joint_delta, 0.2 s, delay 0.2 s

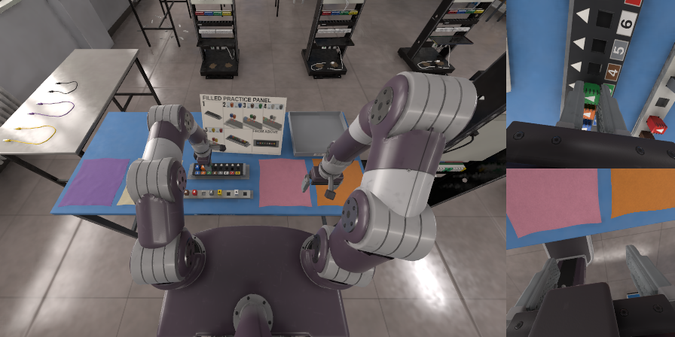R joints 12 10 28 125 -1 17 -12, 317 -247 202, -1 0 -100, 0 -100 0, 94. L joints 4 56 21 76 0 27 86, 507 221 55, 0 0 -100, -100 1 0, 21. Torso joints 772. Base. Camera 9 -1 852, 52 0 -85, 0 -100 0

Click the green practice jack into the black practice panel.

R498503499496499504503500 L500524500482502494498479 B500500500
